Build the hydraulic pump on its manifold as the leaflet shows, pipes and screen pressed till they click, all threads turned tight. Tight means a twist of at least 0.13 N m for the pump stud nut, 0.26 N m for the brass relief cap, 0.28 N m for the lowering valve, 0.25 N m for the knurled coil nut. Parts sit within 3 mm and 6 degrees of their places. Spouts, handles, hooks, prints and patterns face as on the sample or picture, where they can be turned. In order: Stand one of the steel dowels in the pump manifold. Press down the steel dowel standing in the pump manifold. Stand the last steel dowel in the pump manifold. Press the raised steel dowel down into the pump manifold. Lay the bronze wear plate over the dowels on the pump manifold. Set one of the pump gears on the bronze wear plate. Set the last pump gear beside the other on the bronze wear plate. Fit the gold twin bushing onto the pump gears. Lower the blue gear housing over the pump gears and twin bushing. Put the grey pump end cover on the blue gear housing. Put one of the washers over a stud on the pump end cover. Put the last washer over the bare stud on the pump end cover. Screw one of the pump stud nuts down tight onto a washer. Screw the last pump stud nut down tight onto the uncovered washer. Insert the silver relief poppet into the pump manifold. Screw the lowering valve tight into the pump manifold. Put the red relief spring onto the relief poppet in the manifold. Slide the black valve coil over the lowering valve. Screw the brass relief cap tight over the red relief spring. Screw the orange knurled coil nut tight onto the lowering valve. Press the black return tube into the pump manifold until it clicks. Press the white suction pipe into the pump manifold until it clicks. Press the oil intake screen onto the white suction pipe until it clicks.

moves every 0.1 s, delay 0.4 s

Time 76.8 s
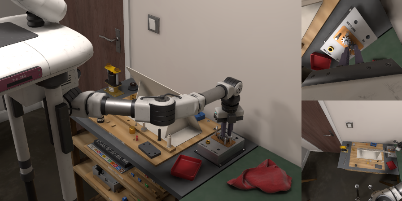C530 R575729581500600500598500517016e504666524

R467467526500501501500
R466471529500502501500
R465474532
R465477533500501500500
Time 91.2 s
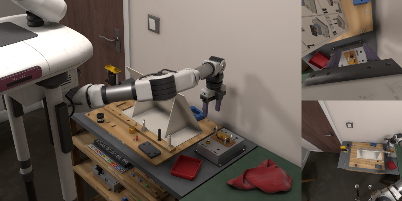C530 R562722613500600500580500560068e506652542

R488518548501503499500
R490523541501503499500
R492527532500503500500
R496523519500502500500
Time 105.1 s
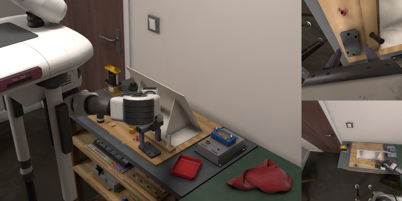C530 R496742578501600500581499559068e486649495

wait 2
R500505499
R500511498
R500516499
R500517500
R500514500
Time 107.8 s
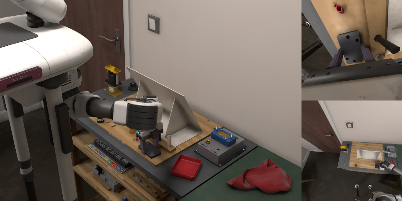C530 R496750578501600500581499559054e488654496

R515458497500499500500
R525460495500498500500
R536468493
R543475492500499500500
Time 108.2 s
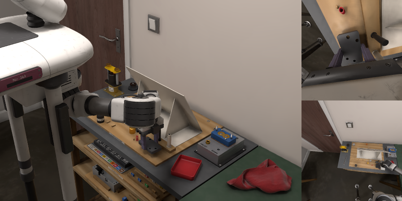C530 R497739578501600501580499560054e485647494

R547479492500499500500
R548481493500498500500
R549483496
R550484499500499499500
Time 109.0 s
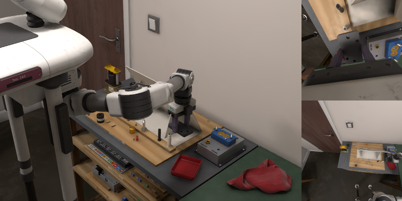C530 R533717572500600501578500563054e485643496

R550504516500499499500
R547509517500499499500
R541516516
R532520514499499499500
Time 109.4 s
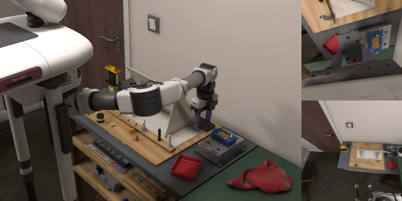C530 R555714576500600501576500565054e494647508

R520519509
R509514504
R502508501
hold
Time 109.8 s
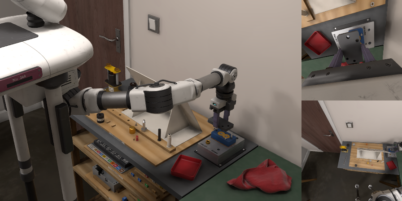C530 R572721582499600500575500566054e503655524

hold
hold
hold
hold
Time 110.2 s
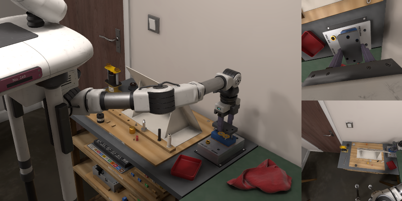C530 R575725583500600500575500566054e504658527

hold
R500500500
R500502500
R500504500
R500505500
R499505500
R499504500
R500504500
R500505500
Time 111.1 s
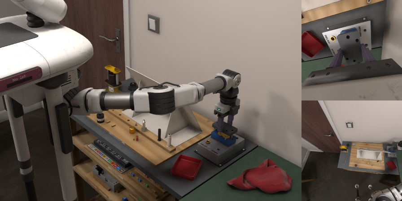C530 R575726583500600500575500566054e504658527

R500505500
R500505500
R500504500
R500504500
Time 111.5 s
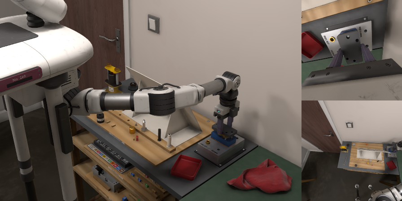C530 R575729583500600500575500566054e504660526

R500505500
R500505500
R500504500
R500506500
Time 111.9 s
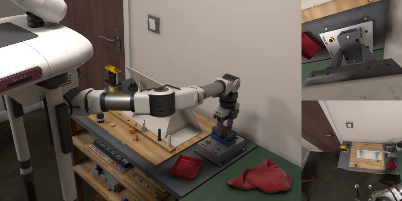C530 R575731583500600500575500566054e504661526

R500507500
R500506500
R500507500
hold
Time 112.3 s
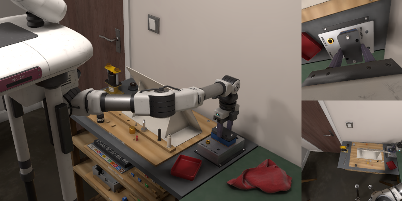C530 R575733583500600500575500566054e505662527

hold
R501500500
hold
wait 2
R500499500
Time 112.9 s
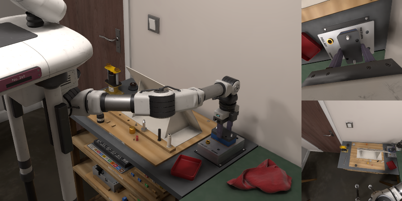C530 R575733583500600500575500566054e505662527

hold
hold
hold
R500500500500500500510
R500500500500500500507
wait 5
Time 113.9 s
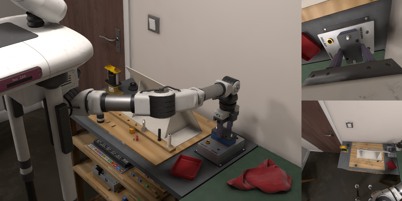C530 R575733583500600500575500566054e505662527

hold
R500496500
R499490501
R499482503500496500500
R499477507500491500467
R497477518500487500500
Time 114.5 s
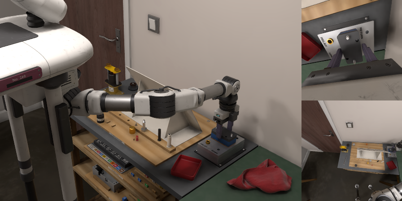C530 R575733583500600500575500566061e505661527

R495481528500483500500
R494487534500481500500
R494493536500481500500
R494499537500481500500
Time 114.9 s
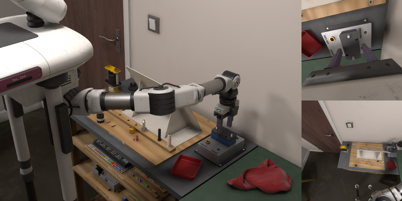C530 R574725585500600500569500572061e505657529

R494503537500481500500
R495507537500481500500
R495510536500481500500
R495512536500481500500
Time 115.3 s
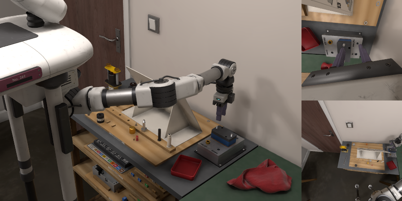C530 R572720600500600500546500589029e506657539

R495513536501481500500
R496515535501481500500
R496518533500482499500
R497521529500482499500
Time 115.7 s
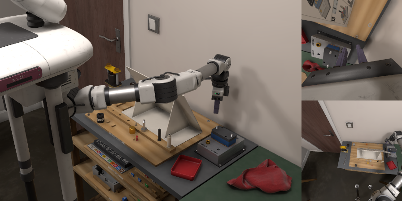C530 R569723616500600500518500598028e507661553

R497524523500483500500
R499520514500487500500
R500515507500492500500
R500507502
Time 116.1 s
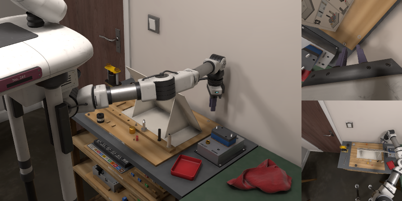C530 R568731631500600500490500599028e506667566

R499502500500499500500
hold
R500500500
hold
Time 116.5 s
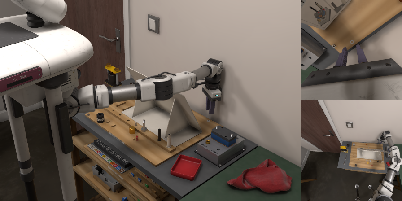C530 R567739637500600500473500596028e505671572

Re500493500
Re499486501
R500500500
Re496477506
Re495472509
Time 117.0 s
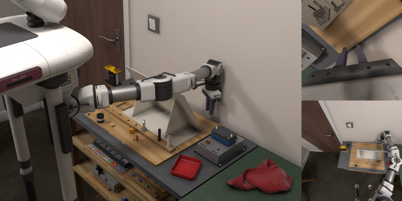C530 R567739637500600500473500596028e505670572

R501498498e496480506
Re498491504
hold
hold
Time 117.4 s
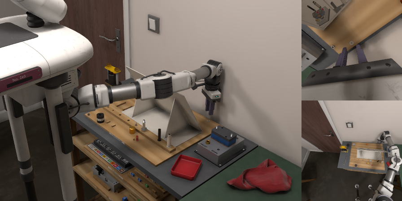C530 R567739637500600500472500596028e504663574

hold
R501507500
R501516500
R500523501
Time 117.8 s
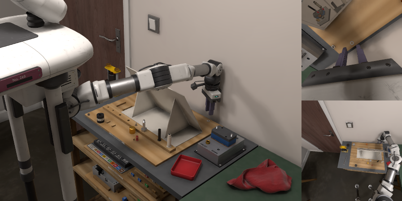C530 R567739637500600500473500596028e503661575

R500525501500500499500
R501520500
R500514500
hold
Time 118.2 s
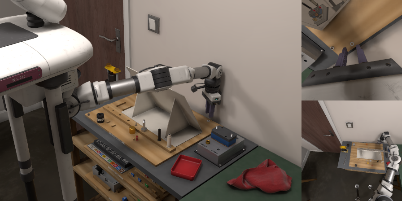C530 R567745637500600500473500596028e503665576

R500502500
hold
R500500500500500500497
R500500500500500500496
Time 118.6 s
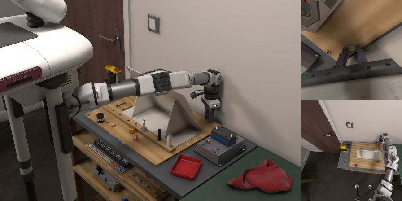C530 R567751637501600500473500596028e503668577

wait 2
R500500500500500500497
hold
R499500500500500500497
hold
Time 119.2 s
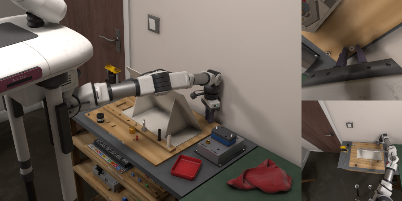C530 R567751637501600500473500596024e503668577

R500500500500500500497
hold
R500500500500500500497
hold
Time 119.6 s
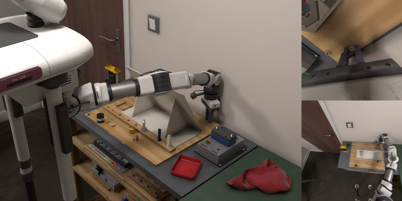C530 R567751637501600500473500596018e504668576

hold
hold
hold
hold
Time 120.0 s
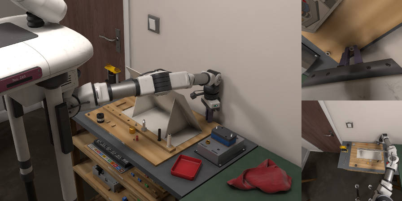C530 R567751637501600500473500596014e504668576

R500495500
R501488498
R502477491500501500500
R504470482
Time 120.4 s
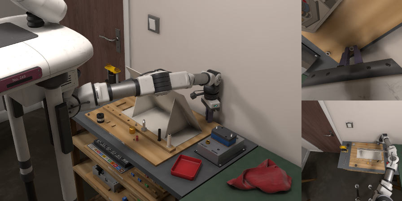C530 R567751637501600500473500596014e504668576

R507467471
R508468464500501501500
R509471459500502501500
R509473458
